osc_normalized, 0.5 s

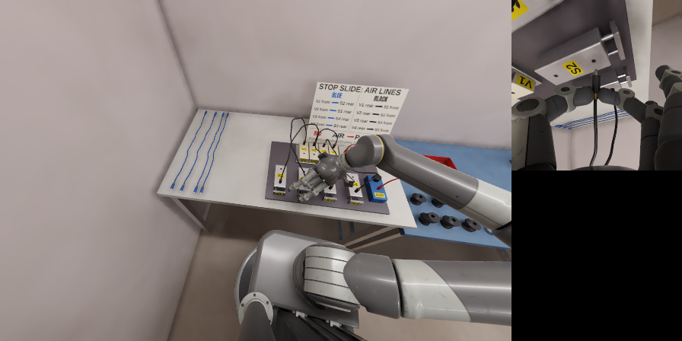R 409 44 923, 5 50 -86, -93 35 15, 5, tips 0 -16 159, 30 91 178, 0 12 161, -30 91 178. Base. Head 13 57. Camera 8 172 1546, 53 12 -84, 22 -98 0

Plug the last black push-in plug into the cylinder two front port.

[0.007, -0.009, -0.067, 0.014, -0.021, 0.001, 1.00, 0.000, 0.000, 0.000, 0.000, 0.023, -0.012, 0.000, 0.000, 0.000, 0.000, 0.025, -0.013, 0.000, 0.000, 0.000, 0.000, 0.000]
